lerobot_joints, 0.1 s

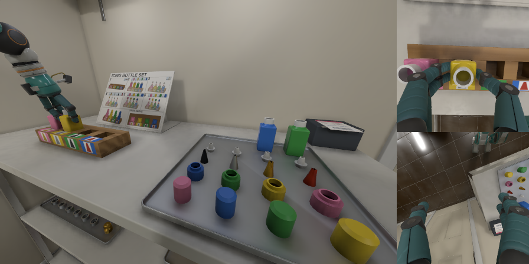R joints -16 141 45 87 -44 96 117, 398 -316 367, 0 0 -100, 0 100 0, 126, tips 0 -75 146, 12 74 147, -12 74 147. L joints 77 129 -104 91 -57 46 -107, 250 710 91, 29 8 -95, 30 -95 1, 39, tips 0 28 145, 12 -27 146, -12 -27 147. Torso joints 474. Base. Head 39 20. Camera 180 59 207, 73 59 -34, 63 -78 0
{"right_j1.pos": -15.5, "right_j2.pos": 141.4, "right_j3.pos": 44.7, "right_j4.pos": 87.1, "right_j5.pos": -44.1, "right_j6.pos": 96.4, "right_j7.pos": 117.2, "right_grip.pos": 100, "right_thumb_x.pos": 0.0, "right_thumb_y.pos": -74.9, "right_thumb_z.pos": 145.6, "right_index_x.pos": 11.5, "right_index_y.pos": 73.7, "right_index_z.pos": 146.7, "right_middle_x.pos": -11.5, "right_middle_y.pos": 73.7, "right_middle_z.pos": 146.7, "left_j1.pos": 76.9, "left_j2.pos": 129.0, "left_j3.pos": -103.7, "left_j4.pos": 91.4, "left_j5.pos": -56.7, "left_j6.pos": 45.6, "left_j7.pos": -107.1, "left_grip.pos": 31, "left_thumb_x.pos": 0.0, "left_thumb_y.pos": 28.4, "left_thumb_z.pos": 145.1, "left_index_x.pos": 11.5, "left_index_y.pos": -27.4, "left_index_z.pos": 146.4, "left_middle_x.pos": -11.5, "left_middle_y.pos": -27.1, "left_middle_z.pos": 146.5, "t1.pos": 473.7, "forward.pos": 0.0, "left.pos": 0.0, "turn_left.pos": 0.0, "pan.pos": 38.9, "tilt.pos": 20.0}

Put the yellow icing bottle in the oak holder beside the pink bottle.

{"right_j1.pos": -15.5, "right_j2.pos": 141.3, "right_j3.pos": 44.7, "right_j4.pos": 87.1, "right_j5.pos": -44.2, "right_j6.pos": 96.4, "right_j7.pos": 117.2, "right_grip.pos": 100, "right_thumb_x.pos": 0.0, "right_thumb_y.pos": -74.9, "right_thumb_z.pos": 145.6, "right_index_x.pos": 11.5, "right_index_y.pos": 73.6, "right_index_z.pos": 146.8, "right_middle_x.pos": -11.5, "right_middle_y.pos": 73.6, "right_middle_z.pos": 146.8, "left_j1.pos": 76.7, "left_j2.pos": 128.6, "left_j3.pos": -104.6, "left_j4.pos": 91.4, "left_j5.pos": -56.4, "left_j6.pos": 44.4, "left_j7.pos": -107.3, "left_grip.pos": 19, "left_thumb_x.pos": 0.0, "left_thumb_y.pos": 12.9, "left_thumb_z.pos": 140.5, "left_index_x.pos": 11.5, "left_index_y.pos": -13.8, "left_index_z.pos": 142.7, "left_middle_x.pos": -11.5, "left_middle_y.pos": -13.6, "left_middle_z.pos": 143.3, "t1.pos": 473.8, "forward.pos": -0.1, "left.pos": 0.1, "turn_left.pos": 0.0, "pan.pos": 38.9, "tilt.pos": 20.0}
